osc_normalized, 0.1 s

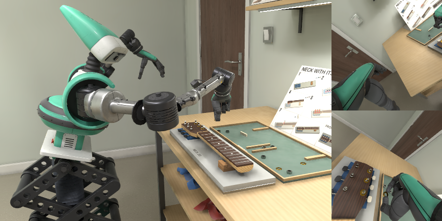R 580 -171 76, 1 -1 -100, 33 94 -1, 4, tips 18 32 107, 18 59 108, 7 44 67, -10 41 60, -22 41 54. L 404 231 224, 0 0 -100, -100 0 0, 96, tips 15 12 123, 21 -106 124, 4 -106 125, -13 -107 122, -28 -104 102. Base. Camera 88 -1277 432, 24 94 -25, 97 -26 -5

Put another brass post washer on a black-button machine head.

[-0.166, -0.003, 0.003, -0.002, 0.010, -0.255, 1.00, 0.000, 0.000, 0.000, -0.002, -0.006, 0.000, 0.000, 0.000, 0.000, 0.000, 0.000, 0.000, 0.000, 0.000, 0.000, 0.000, 0.000, 0.000, 0.000, 0.000, 0.000, -1.00, 0.000, 0.000, 0.000, 0.000, 0.000, 0.000, 0.000, 0.000, 0.000, 0.000, 0.000, 0.000, 0.000, 0.000, 0.000, 0.000, 0.000, 0.000]
